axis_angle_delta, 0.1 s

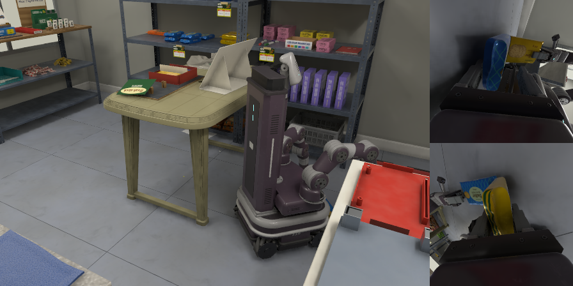R 342 -90 135, 3 54 -84, -3 -84 -54, 45. L 355 158 49, -2 -97 -25, -1 -25 97, 74. Base. Camera -807 -1428 1370, 25 86 -45, 96 -27 1

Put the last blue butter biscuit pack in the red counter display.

right position: 0.0 0.0 0.1; rotation: 1.00 0.00 -0.10 0.6; gripper: 3.6
left position: -0.1 -1.7 0.3; rotation: -0.92 -0.08 0.38 0.6
base: 0.0 0.0 0.0
